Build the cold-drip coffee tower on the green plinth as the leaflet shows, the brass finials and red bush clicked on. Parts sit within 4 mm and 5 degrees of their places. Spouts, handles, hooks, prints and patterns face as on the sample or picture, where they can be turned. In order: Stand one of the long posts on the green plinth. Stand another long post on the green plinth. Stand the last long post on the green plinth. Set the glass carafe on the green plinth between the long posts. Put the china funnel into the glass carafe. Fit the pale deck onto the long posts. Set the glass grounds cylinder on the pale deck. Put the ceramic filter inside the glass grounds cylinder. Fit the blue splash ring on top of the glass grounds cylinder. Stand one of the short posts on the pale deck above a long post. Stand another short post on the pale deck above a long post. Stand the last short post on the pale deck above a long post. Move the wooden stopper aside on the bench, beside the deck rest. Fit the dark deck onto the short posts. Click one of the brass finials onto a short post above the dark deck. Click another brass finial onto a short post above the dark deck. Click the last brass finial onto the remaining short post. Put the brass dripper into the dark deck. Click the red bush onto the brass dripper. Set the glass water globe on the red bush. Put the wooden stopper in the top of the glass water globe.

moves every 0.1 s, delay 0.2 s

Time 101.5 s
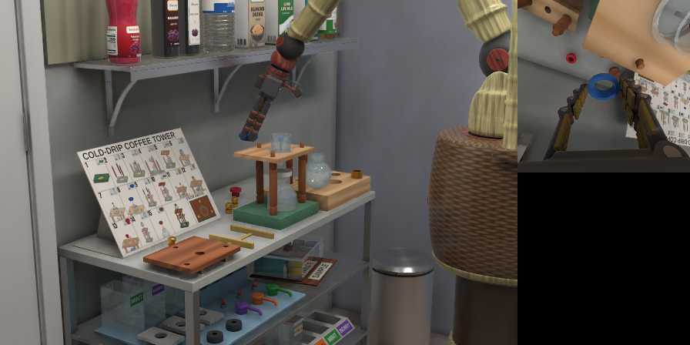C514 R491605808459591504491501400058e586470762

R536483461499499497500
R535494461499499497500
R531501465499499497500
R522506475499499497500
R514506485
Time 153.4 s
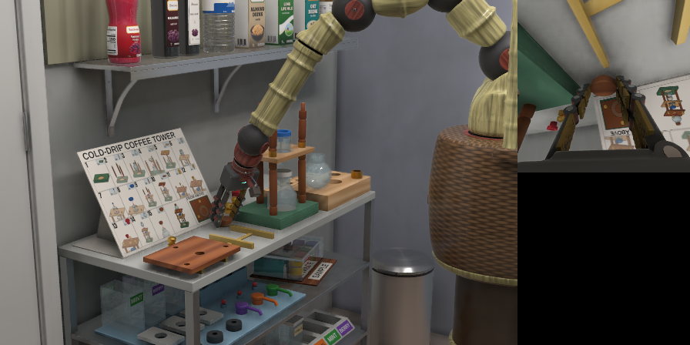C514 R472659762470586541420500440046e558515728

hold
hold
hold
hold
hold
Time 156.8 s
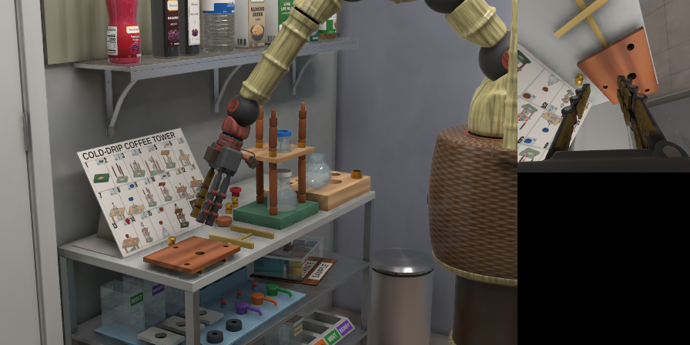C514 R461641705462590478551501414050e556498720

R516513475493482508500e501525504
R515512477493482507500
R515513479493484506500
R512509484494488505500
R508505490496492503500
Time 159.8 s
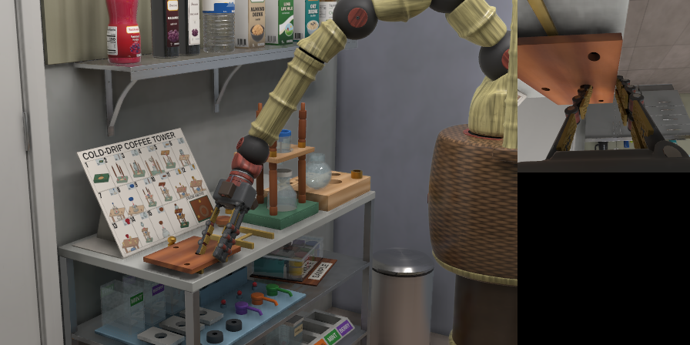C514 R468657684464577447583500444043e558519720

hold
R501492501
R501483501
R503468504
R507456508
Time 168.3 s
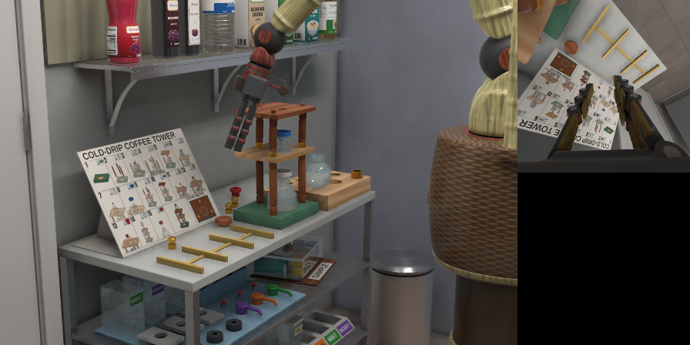C514 R478602734467594495515500401038e581467728

R468542482500515494500
R468542483500515494500
R468542484499515494500
R468542485499514494500
R468541485498514495500
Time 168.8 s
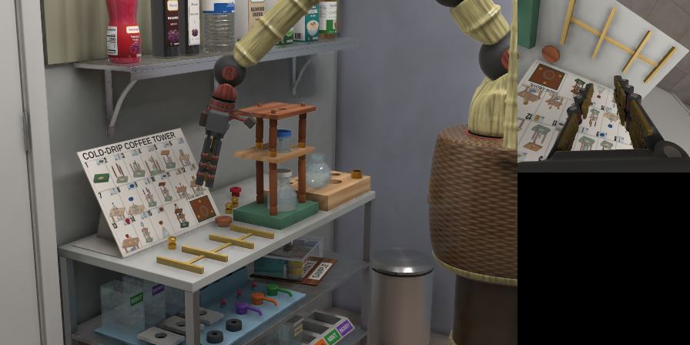C514 R461623724478598503489501401038e559489721

R470539486498514495500
R473535488498513496500
R481526491498509497500
R489516494499505499500
R496505499
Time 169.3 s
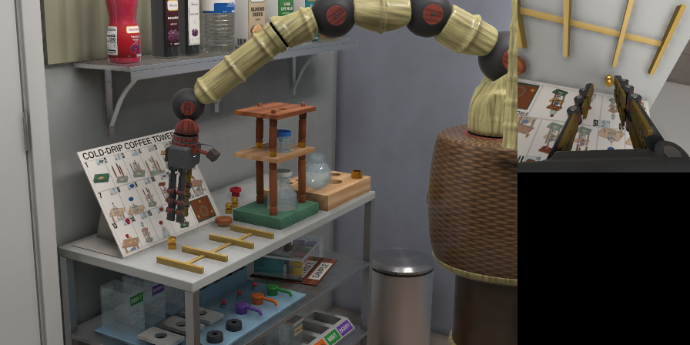C514 R444644716490599505465501406038e543521716

R501500500500501501500
hold
hold
R501498501
hold
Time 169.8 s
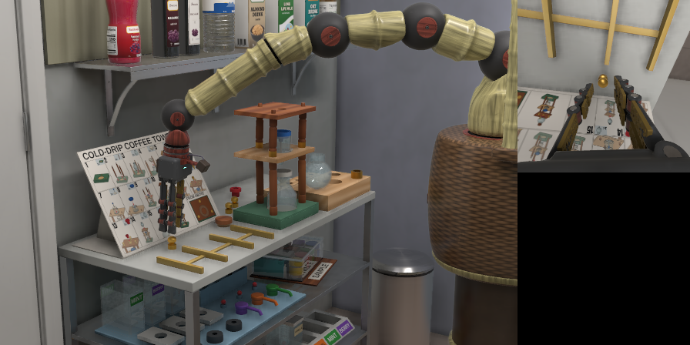C514 R441649714492600505460501408038e541530715

R501497502
hold
hold
hold
R501502501
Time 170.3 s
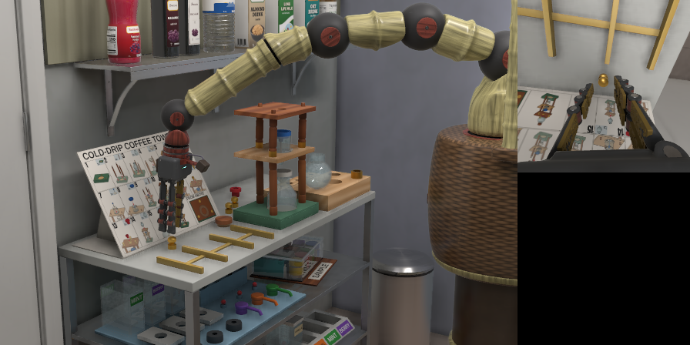C514 R441649715491600504460501408038e541530716

R501508501
R501518501
R501523501
R501521501
R501513501500500500474
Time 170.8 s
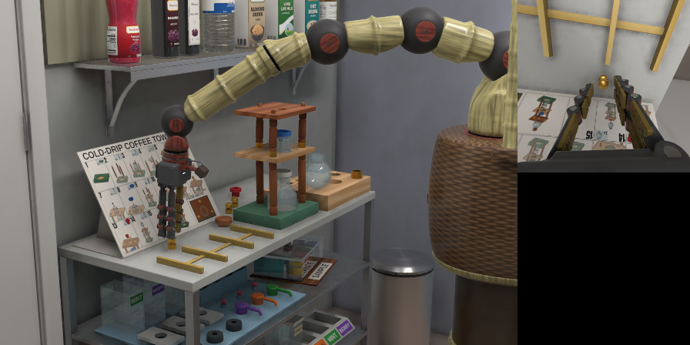C514 R441654715492600504460501408038e541534716

R501505501
R501501501
hold
R502498500
hold
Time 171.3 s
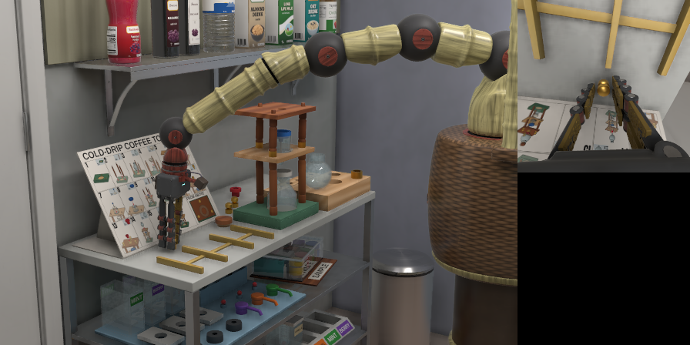C514 R440660715492600505460501408028e540541716

hold
hold
hold
R502490501
R503482501
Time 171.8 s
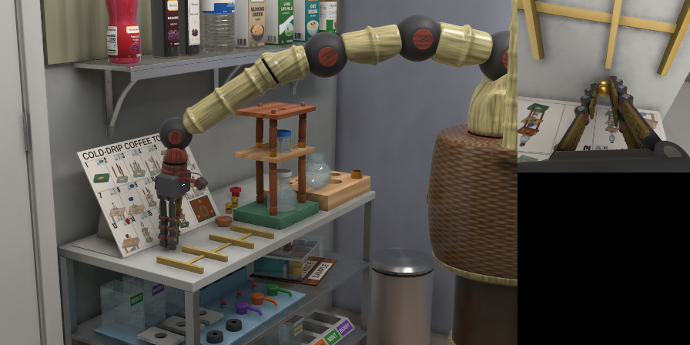C514 R440660715492600505460501408021e540542716

R507467505
R515458509
R521449515
R527449520
R530451523
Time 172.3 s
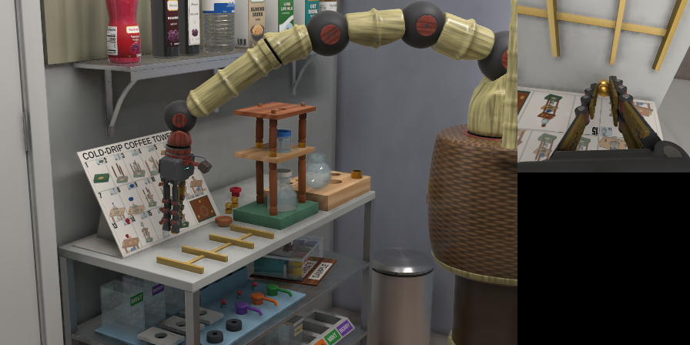C514 R443648718491599504460500408020e542529717

R531453525
R531454524
R531454525
R532454525500501499500
R532454525
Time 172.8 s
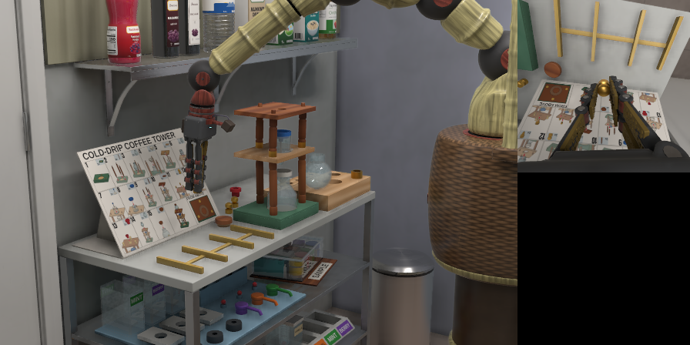C514 R457624729491599504460500408020e552499723

R532454525
R533454524
R533455525
R533455525
R534457526
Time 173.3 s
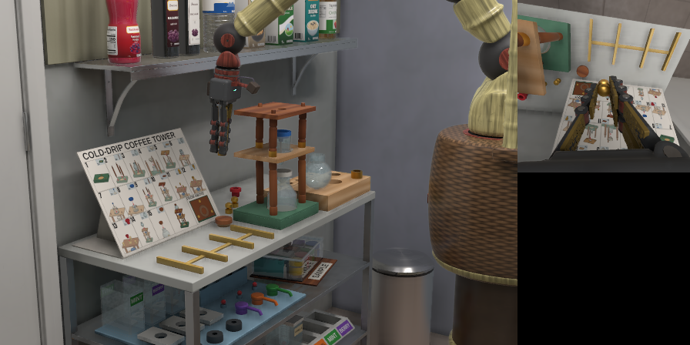C514 R473602741491599504459500409020e567477728

R536458526
R537460527
R539463527500499499500
R541471526
R540481525
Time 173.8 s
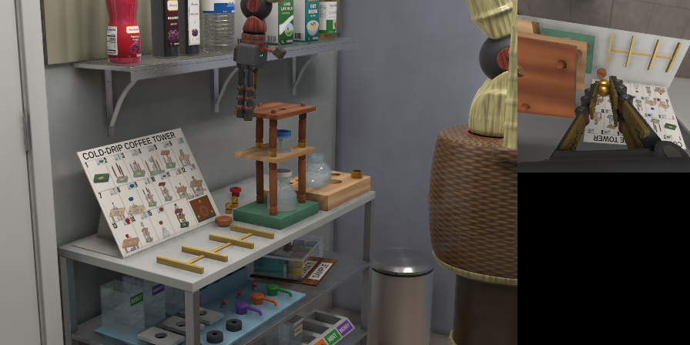C514 R490581754491599504459500409020e585460733

R532492519
R521498512
R510501505
R504500502500500499500
hold
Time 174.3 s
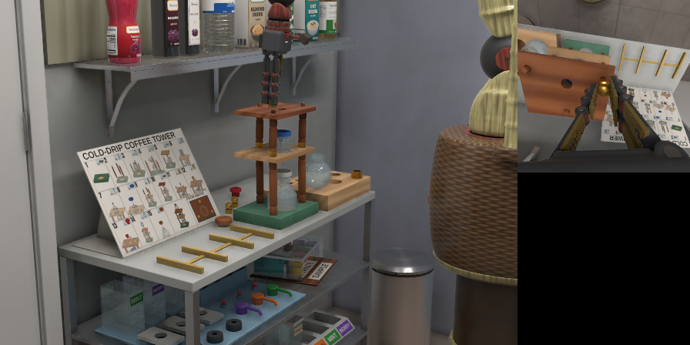C514 R505575764491600504460500408020e599452735

hold
R502497500
hold
hold
R502498500
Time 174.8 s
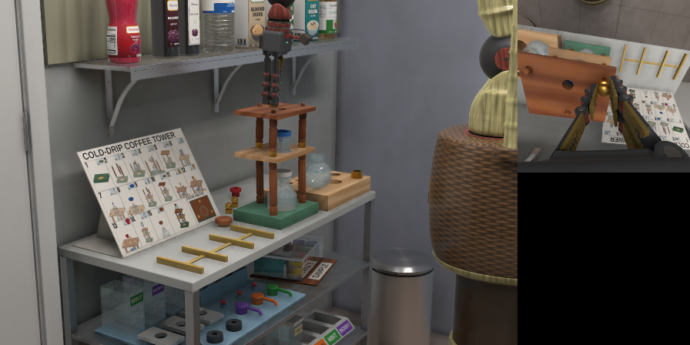C514 R506575764492600504460501408020e599452735

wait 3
R502501500
R502503500501500500500
R502505500
R501506500
R501508500
